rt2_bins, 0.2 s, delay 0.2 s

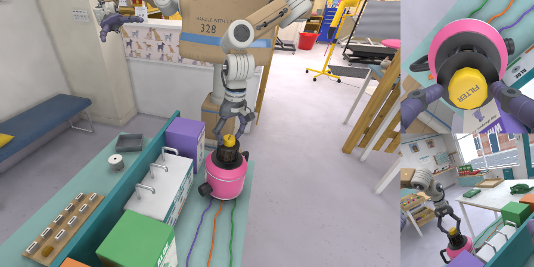R 343 -318 519, 64 77 -7, 71 -62 -35, 126, tips 0 -74 146, 0 74 147. L 489 114 245, 0 0 -100, 72 -69 0, 49, tips 0 32 146, 0 -33 146. Camera 1029 160 657, -77 -21 -60, -27 96 2

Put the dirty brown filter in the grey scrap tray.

0 128 128 128 128 128 128 0 128 128 128 128 128 128 128 128 128 128 128 128 181 128 127 128 128 130 128
